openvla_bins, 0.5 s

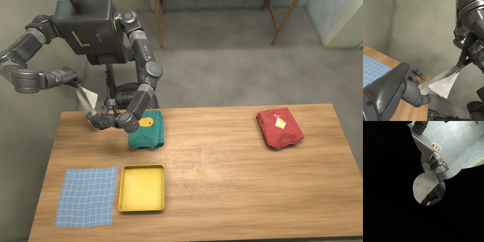R -475 -163 870, 6 33 94, 46 -85 27, 0, tips 8 43 125, 17 51 125, 6 46 62, -10 43 56, -22 42 51. L -399 -50 914, -46 -49 74, 85 -48 21, 29, tips 15 -16 124, 15 -77 126, 6 -44 74, -10 -40 66, -22 -39 60. Base. Camera 1074, -1 -42 -91

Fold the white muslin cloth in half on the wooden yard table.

138 123 131 128 126 124 1 128 128 128 128 128 128 128 128 128 128 128 128 128 128 128 126 123 124 122 139 147 75 128 128 128 128 129 128 128 128 128 128 128 128 128 128 128 128 128 128
